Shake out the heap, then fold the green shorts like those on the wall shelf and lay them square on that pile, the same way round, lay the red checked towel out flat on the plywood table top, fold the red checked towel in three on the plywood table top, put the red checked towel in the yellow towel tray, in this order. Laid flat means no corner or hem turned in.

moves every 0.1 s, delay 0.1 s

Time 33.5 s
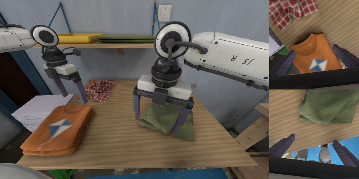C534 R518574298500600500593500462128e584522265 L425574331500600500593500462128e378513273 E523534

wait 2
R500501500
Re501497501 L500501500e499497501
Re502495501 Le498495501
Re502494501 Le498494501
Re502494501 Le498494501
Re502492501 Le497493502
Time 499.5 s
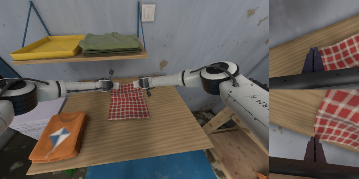C544 R508621399491560580404517476002e565543304 L452621393491560580599517499002e416547287 E494543

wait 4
R501499498500499499500 L500498498500501501500
R501498496500498497500 L500497496500502503500
R501496493501496494500 L500496494500504506500
R501494492502494491500 L501495492500506509500
R502494490503493489500 L501493490500508511500
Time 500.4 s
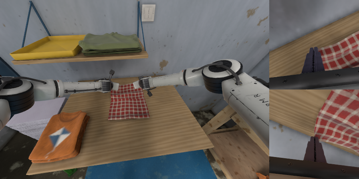C544 R509620397491559580407523472002e566541304 L452620391490559580597524494002e415545287 E494543

R502493489503492488500 L502493488500509512500
R502492488503491487500 L501492488500509513500
R502492488503491487500e507491499 L501492488500509513500e497485500
R502492487502491487500e508493499 L500492488500509513500
R502492488502492487500e505489499 L500492487500508513500e496491497
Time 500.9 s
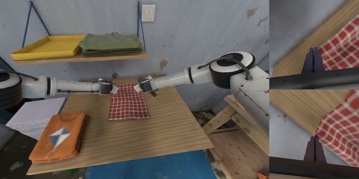C544 R509616391491557582421545460002e569536304 L454616384491557582587545478003e412539286 E494543

R503492488503492487500e505490499 L500492487500508513500e493496496
R502492487503491487500e509495498 L500492488500509513500e492494497
R503492487502491487500e508492498 L501492487500509514500
R504492487501492487500e507492498 L501492486499508514500e495490497
R503492487500492486500e508493498 L500492486498508513500e493493496
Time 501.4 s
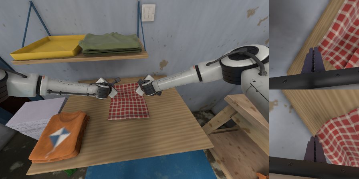C544 R510611383490555583442564450002e573531303 L455611377491555583568565465003e409534284 E494543

R503492487500492486500e505490498 L499492487497508513500e494491496
R504492487501492487500 L500491487497508513500e494490496
R505492487501492487500e504488497 L500492486497508513500e493492496
R504492487500492486500e506491497 L499492486498508514500e496491497
R504492487500492486500e505490497 L499492486498509514500e498488497
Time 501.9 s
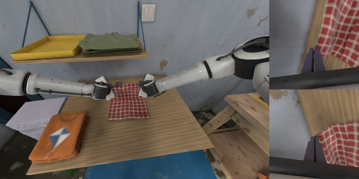C544 R511606376489556582468576444002e576525302 L456606369492557582544576452003e406530282 E494543

R505492487500492486500e505491497 L499493487497508514500e497490497
R505492487500492486500e506493497 L499492487497508513500e496493497
R505494487500492486500 L499493487497508513495e498490497
R504495488500492486500 L498494487497508513500e502488498
R505497488499492487500e502492497 L499498487496508513500e501488498
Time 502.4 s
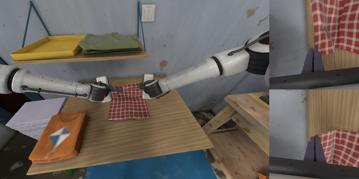C544 R512602368489558581498581441002e579521300 L457602362492559581515581443002e404524281 E494543

R505500488497492488500e508499497 L499501488495509512500e499493498
R505504489496491488500e510502498 L500504489494509511500e495498497
R504507490495491488500e508502498 L499506490493509510500e498497498
R504507490495491489500e504498498 L499508490492510510500e500493498
R504508489495491489500e504498498 L499507490492510510500e499496498
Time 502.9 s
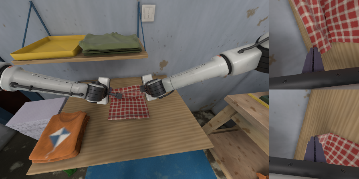C544 R513603361488565575527575439002e583519299 L458603355494565576488575435001e403521279 E494543

R504508489495491488500e504500499 L499507490492509510500e497500498
R504508490494491488500e502498499 L498508490493509511500e500498499
R505508490494490488500e502498499 L498508490493510511500e503494500
R505507490495490488500e502500500 L499508490492510510500e501497500
R505508489495491489500e499498500 L498508490492510510500e500501500
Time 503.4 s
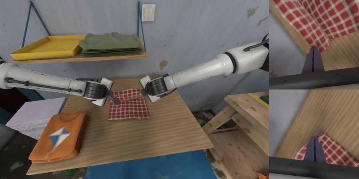C544 R514607356488573567551562441002e585518298 L459606350496573568464563431001e403519278 E494543

R505508489495491489500e495495500 L498508489492510511500e502499501
R505508490495491488500e496498501 L498508489492509511500e506495502
R505508490494491488500e498503501 L498508490493509510500e508493502
R505510490494490490500e499502501 L498510490492511509500e505494500
R504510490493489491500e499498500 L498510490491512507500e499502500
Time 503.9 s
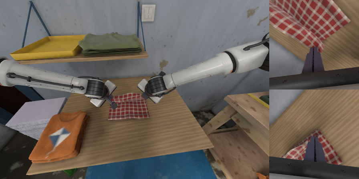C544 R514611349491582557575543450002e584518298 L460611344495582557439543433001e404517279 E494543

R504510490493489492500 L499511490491511506500e495508500
R504511490493489492500e502503500 L499512490491511506500e498507501
R503511490492488493500e504509501 L500511490491512506500
R503511489492488493500e503506501 L501511490492513506500
R503511489493488493500 L501511490492513506500
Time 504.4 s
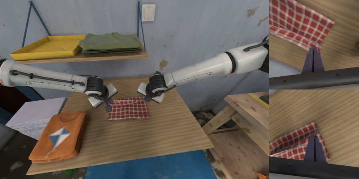C544 R516616343492590544590526464002e585519298 L460616339497590544421525444001e403519279 E494543

R503511489493488493500 L500511489491512505500
R502511489492488493500 L500511489491512505500
R502511489492488493500 L500511490491512505500
R503511489493488493500 L500511490491512505500
R503511489492488494500 L500511490491512505500
